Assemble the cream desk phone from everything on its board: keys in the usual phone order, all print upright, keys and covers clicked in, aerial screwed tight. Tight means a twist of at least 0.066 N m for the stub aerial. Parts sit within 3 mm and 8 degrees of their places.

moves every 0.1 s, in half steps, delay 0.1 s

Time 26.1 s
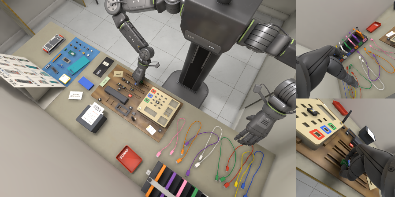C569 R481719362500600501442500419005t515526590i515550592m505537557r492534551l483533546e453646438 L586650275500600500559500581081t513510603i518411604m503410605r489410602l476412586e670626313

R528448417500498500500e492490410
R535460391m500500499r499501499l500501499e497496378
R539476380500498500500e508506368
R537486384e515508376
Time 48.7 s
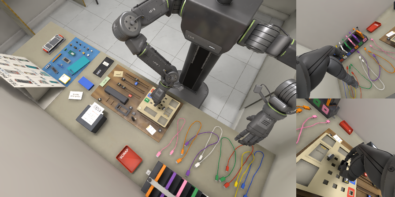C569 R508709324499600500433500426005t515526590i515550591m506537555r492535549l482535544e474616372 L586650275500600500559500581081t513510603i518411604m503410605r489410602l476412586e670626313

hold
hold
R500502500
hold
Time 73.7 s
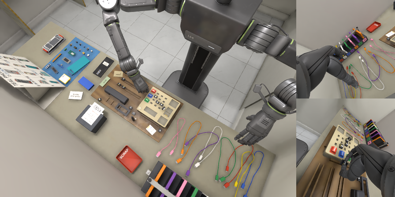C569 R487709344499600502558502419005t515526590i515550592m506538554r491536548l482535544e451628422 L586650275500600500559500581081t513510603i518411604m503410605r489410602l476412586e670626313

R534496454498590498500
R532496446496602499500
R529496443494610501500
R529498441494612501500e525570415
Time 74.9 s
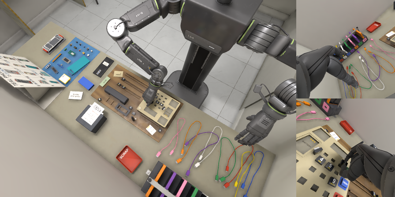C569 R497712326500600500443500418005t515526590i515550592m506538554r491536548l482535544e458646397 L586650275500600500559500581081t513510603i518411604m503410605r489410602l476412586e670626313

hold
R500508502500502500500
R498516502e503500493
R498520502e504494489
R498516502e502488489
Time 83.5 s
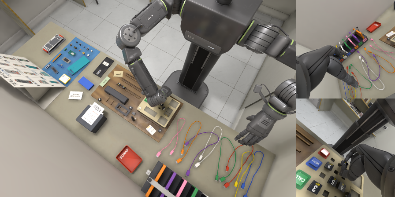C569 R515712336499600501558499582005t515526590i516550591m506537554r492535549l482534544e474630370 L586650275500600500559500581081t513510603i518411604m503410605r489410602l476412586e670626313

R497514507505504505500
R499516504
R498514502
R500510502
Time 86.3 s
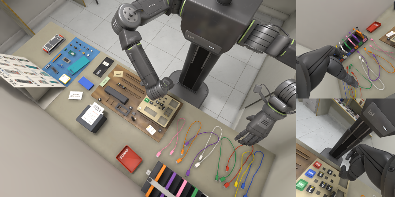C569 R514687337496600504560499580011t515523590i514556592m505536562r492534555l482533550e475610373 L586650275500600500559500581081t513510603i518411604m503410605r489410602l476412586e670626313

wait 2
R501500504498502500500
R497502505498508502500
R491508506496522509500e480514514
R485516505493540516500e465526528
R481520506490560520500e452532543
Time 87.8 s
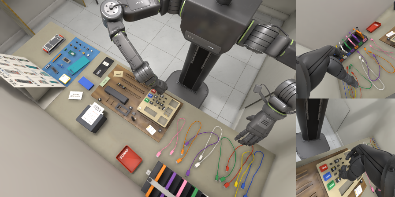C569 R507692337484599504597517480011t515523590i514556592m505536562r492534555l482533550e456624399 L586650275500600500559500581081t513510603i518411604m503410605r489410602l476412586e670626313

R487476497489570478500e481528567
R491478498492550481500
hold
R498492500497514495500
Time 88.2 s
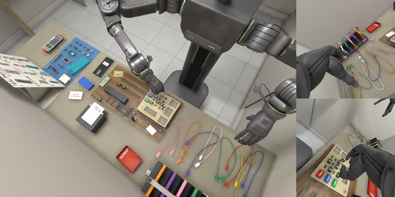C569 R505688336497600501579503439011t515523590i514556592m505536562r492534555l482533550e452629411 L586650275500600500559500581081t513510603i518411604m503410605r489410602l476412586e670626313

hold
hold
hold
hold
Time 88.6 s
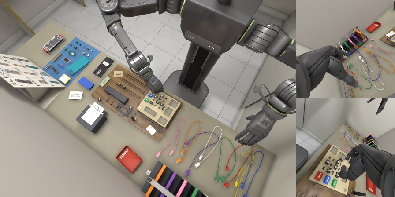C569 R504687335500600500575500434011t515523590i514556592m505536562r492534555l482533550e452629413 L586650275500600500559500581081t513510603i518411604m503410605r489410602l476412586e670626313

R500502502
R500506502
R501512504
R501518504
R501522504
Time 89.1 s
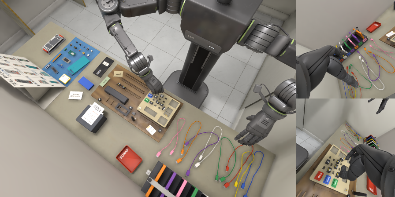C569 R504688335500600500576500434011t515523590i514556592m505536562r492534555l482533550e452629413 L586650275500600500559500581081t513510603i518411604m503410605r489410602l476412586e670626313

R500524502
R500524502
R501522504500498500500
R501518504
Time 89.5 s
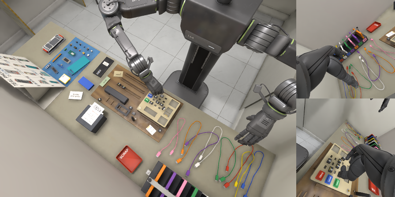C569 R505693335500600500576500435011t515523590i514556592m505536562r492534555l482533550e452631413 L586650275500600500559500581081t513510603i518411604m503410605r489410602l476412586e670626313

R501512504
R500508502
hold
hold
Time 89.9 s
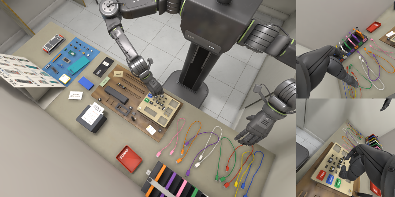C569 R505695336500600500576500435011t515523590i514556592m505536562r492534555l482533550e452633412 L586650275500600500559500581081t513510603i518411604m503410605r489410602l476412586e670626313

hold
R500492502
R499484504500502500500t500497500i500503500
R491478506500508500500t499495500i499504500
R482476510500518500500
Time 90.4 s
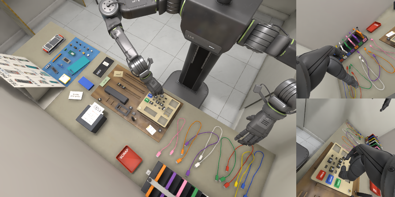C569 R504694336500600500576500435013t514521590i514558592m505536562r492534555l482533550e452632412 L586650275500600500559500581081t513510603i518411604m503410605r489410602l476412586e670626313

R463482518500542500500
R446488525500566500500i500501500
R431496533500590500500
R420498537498604500500
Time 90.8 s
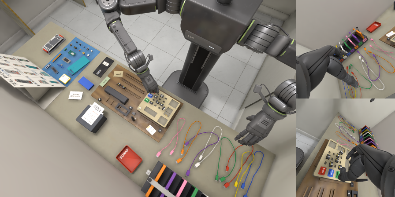C569 R498691338500600501557501418018t514518590i514560592m505536562r492534555l482533550e451630419 L586650275500600500559500581081t513510603i518411604m503410605r489410602l476412586e670626313

R414500538498612500500
R414502538498616500500e503510563
R414506538498616500500
R412508538498618500500
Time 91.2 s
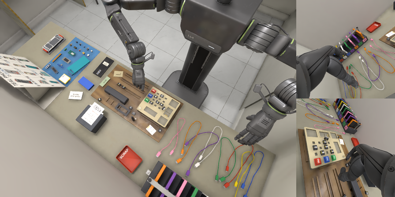C569 R484692345500600501497501400018t514518590i514561592m505536562r492534555l482533550e451632433 L586650275500600500559500581081t513510603i518411604m503410605r489410602l476412586e670626313

R412510538500618500500
R412512538500618502500
R418518537500612502500e498506480
R423522534500608502500e494476460
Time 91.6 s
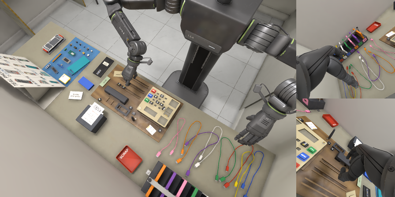C569 R471693350501600500442501418018t514518590i514561592m505536562r492534555l482533550e451634437 L586650275500600500559500581081t513510603i518411604m503410605r489410602l476412586e670626313

R427530531502606500500e496428429 Le499500496
R425534534502610502500e502400402
R421542535503616504500e510400388
R423548534503618505500e517428384
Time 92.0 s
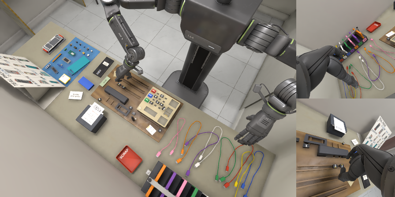C569 R458699356502600499403502474018t514518590i514561592m505536562r492534555l482533550e451626428 L586650275500600500559500581081t513510603i518411604m503410605r489410602l476412586e670626313

R435556530503614504500e519466392
R452562524503606504500e519496402
R471558516502586502500e518514417
R487548509502564502500e515518436
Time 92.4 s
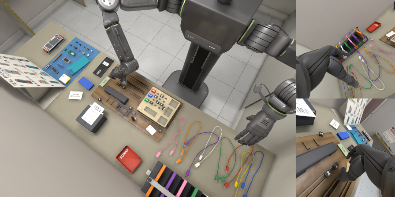C569 R448709360500600499407501537018t514518590i514561592m505536562r492534555l482533550e453618411 L586650275500600500559500581081t513510603i518411604m503410605r489410602l476412586e670626313

R495530503500540502500
R500514502
R500504502500508500500
hold
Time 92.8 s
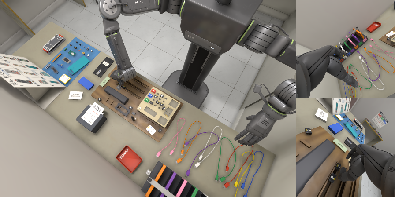C569 R446714361499600500418500557018t514518590i514561592m505536562r492534555l482533550e455621403 L586650275500600500559500581081t513510603i518411604m503410605r489410602l476412586e670626313

hold
hold
R500518502
R500534502
R500544502
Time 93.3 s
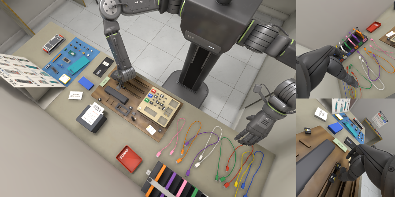C569 R446715361500600500418500558018t514518590i514561592m505536562r492534555l482533550e455621403 L586650275500600500559500581081t513510603i518411604m503410605r489410602l476412586e670626313

R500540502
R502530502
R501520504t500503500i500497500
Rt501505500i501495500
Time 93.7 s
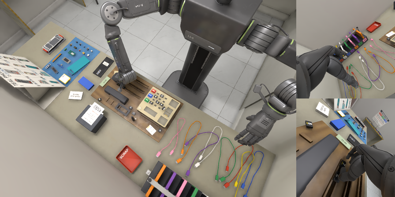C569 R446721361500600500418500558018t514518590i514561592m505536562r492534555l482533550e455626400 L586650275500600500559500581081t513510603i518411604m503410605r489410602l476412586e670626313

Ri501495500
R500502502i501495500
Ri500495500
Rt500501500i500495500
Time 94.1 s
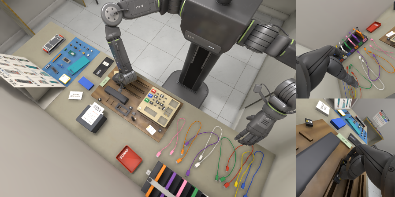C569 R446723361500600500418500558010t514523590i515555592m505536562r492534555l482533550e455627400 L586650275500600500559500581081t513510603i518411604m503410605r489410602l476412586e670626313

Rt500498500i500499499
Rt500501499i501498498m500500499r500500499l500500499
R500498502t500503499i501497498m500500497r500500497l501500498
R500492502t500504499i500496499
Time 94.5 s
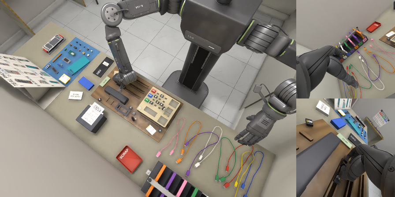C569 R447723361500600500418500558010t514522590i515553591m505536562r492534555l482533550e455627400 L586650275500600500559500581081t513510603i518411604m503410605r489410602l476412586e670626313

R500484502500498500500t500504499i500496499m500500497l501500498
R502474502500494500500i500495499m500500497r499500498l500500498
R504464501500484500500i501495498r499500498l500500498
R515454495500462500500m500500497r500500498l500500498e499460515
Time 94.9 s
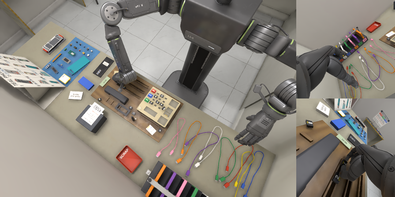C569 R447721361500600500418500557008t514524591i515553592m505536558r492534552l483533547e455626401 L586650275500600500559500581081t513510603i518411604m503410605r489410602l476412586e670626313

R530448488500440500500e501452514
R552450477500418500500r500501498l500501499e501450516
R569456469500402500500m500501498l500501499e503456514
R583468465500394500500e502472510
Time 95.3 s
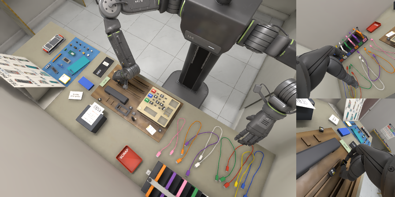C569 R451713359500600500405500531008t514524591i515553592m505536555r492534550l482533545e455618404 L586650275500600500559500581081t513510603i518411604m503410605r489410602l476412586e670626313

R588478462500390500500e494494522
R592486461500388498500e487524535
R594492460500388498500e481548547
R592494459500388498500e480558551
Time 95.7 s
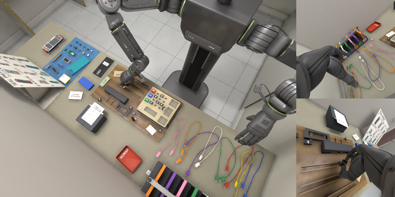C569 R465709352500600501405500470009t514524591i515553592m505537554r492535549l482534545e454616407 L586650275500600500559500581081t513510603i518411604m503410605r489410602l476412586e670626313

R592496459498388498500e484568550
R590498459498388498500e487566546
R590500459498388498500e493552526
R590500459498388500500e496528503
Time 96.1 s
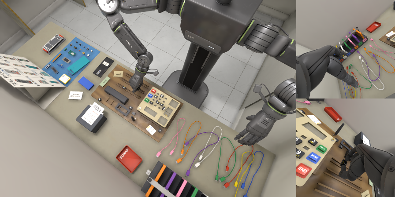C569 R480708345500600501442501418009t514524591i515553592m505537554r492535549l482534545e452626414 L586650275500600500559500581081t513510603i518411604m503410605r489410602l476412586e670626313

R590500459498388498500e505506476
R592500459498388498500e510486451
R592498459498388498500e515478436
R592500459499390496500e524472418
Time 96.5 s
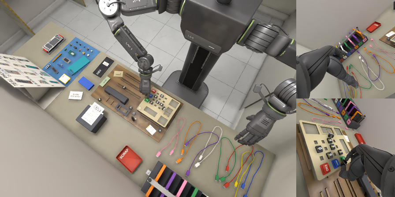C569 R495708338499600501503501400009t514524591i515553592m505537554r492535549l482534545e452628412 L586650275500600500559500581081t513510603i518411604m503410605r489410602l476412586e670626313

R588500460499394496500e537466401
R577504460499404496500e540478404
R568506462498416498500e533508422
R550514473497436496500e523536450 Le500492500
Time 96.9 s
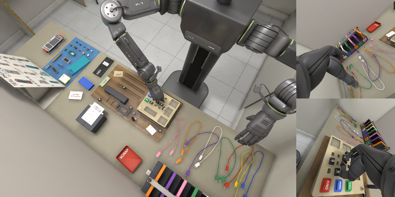C569 R509709331499600502561502420009t514524591i515553592m505537554r492535549l482534545e457623397 L586650275500600500559500581081t513510603i518411604m503410605r489410602l476412586e670626313

R532518487497456496500e509548474
R516516497497476496500e504536489
Re502520498
hold
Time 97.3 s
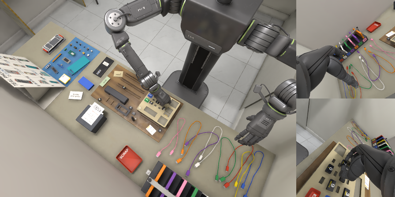C569 R516711327500600501581501441009t514524591i515553592m505537554r492535549l482534545e459629390 L586650275500600500559500581081t513510603i518411604m503410605r489410602l476412586e670626313

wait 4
R499500504
hold
hold
hold
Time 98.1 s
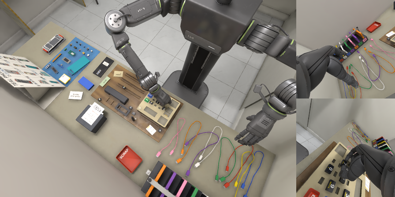C569 R516712327500600500582500443009t514524591i515553592m505537554r492535549l482534545e459630390 L586650275500600500559500581081t513510603i518411604m503410605r489410602l476412586e670626313

R501508504
R501516504
R501518504
R501516504
R501510504
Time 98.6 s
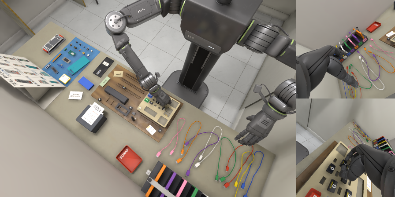C569 R516714327500600500582500443009t514524591i515553592m505537554r492535549l482534545e459631390 L586650275500600500559500581081t513510603i518411604m503410605r489410602l476412586e670626313

R501506504i500497499r500501499l500501499
R500502502t500501500i500499500r500500499l500501500
Rt500499500i500501500r500499500l500500501
R500500502t500498500i500501500r500500501l500499501
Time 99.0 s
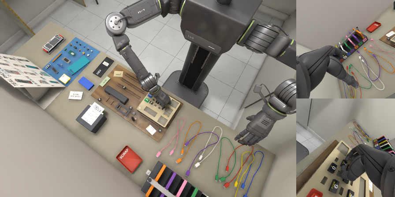C569 R516715327500600500582500443009t514524591i515553592m505537554r492535549l482534544e460632390 L586650275500600500559500581081t513510603i518411604m503410605r489410602l476412586e670626313

Rt500497500i500502500
Rt500497500i500505500m500499504r500500502l501499502
Rm500499506r500499504l501499503
Rm500499506r500499504
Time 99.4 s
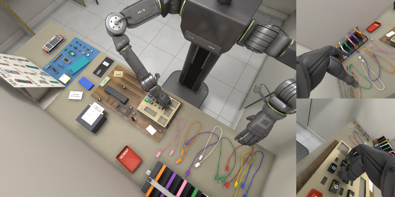C569 R516715327500600500582500443012t514521591i515554592m505537554r492535549l482533545e460632390 L586650275500600500559500581081t513510603i518411604m503410605r489410602l476412586e670626313

Rm500500504r500499504l500500502
R500492502m500500503r500500502l500500502
R498486502t500501500r500500502
R489478504498502502500
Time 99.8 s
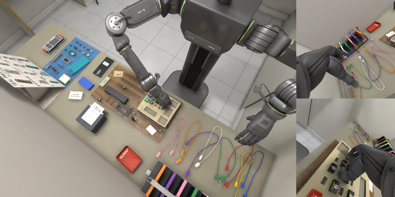C569 R516715327500600500582500443015t514520591i515558592m505536561r492534555l482533549e460632390 L586650275500600500559500581081t513510603i518411604m503410605r489410602l476412586e670626313

R473476506498504502500l500500501
R440482508496510503500
R406488509496518503500
R374496512495524505500e469502576
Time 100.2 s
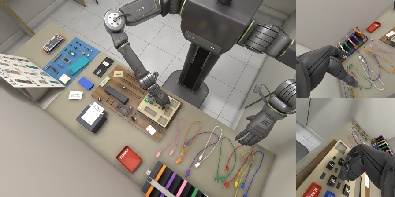C569 R512712327499600499581500441014t514521591i515558592m505536562r492534556l482532550e458630393 L586650275500600500559500581081t513510603i518411604m503410605r489410602l476412586e670626313

R356498513493528506500e471502579
R346498515493530507500
R342498516493530507500
R342500514493530507500
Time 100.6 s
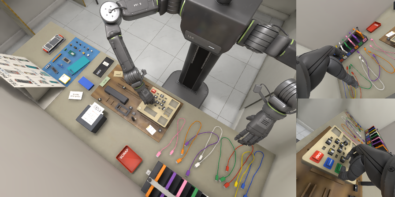C569 R493711329497600497573500431014t514521591i515558592m505536562r492534556l482533550e453630406 L586650275500600500559500581081t513510603i518411604m503410605r489410602l476412586e670626313

R342500514493530507500e490514559
R342500514494532509500e494512548
R342498514494532509500e497510533
R344498514494532509500
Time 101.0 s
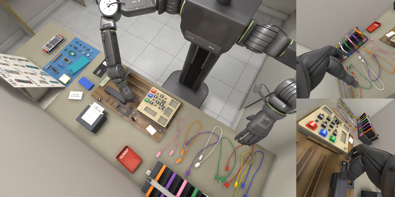C569 R464712332491599494558500418014t514521591i515558592m505536562r492534556l482533550e451633418 L586650275500600500559500581081t513510603i518411604m503410605r489410602l476412586e670627313

R346500513496530509500
R350502514496530511500
R360502512496528511500
R384506510498524509500
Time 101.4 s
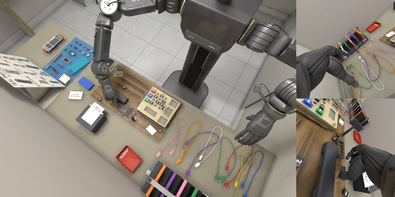C569 R437711334486599493543500410014t514521591i515558592m505536562r492534556l482533550e451636421 L586650275500600500559500581081t513510603i518411604m503410605r489410602l476412586e671626314

R411510506497518507500
R442516504499512504500
R466518503499508504500
R484512501
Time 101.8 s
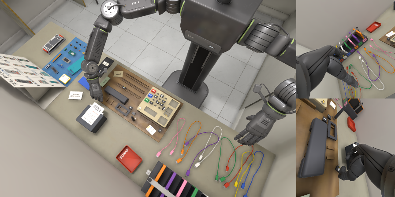C569 R420713336481598494532500405014t514521591i515558592m505536562r492534556l482533550e452640419 L586650275500600500559500581081t513510603i518411604m503410605r489410602l476412586e671626314

hold
hold
hold
hold
hold
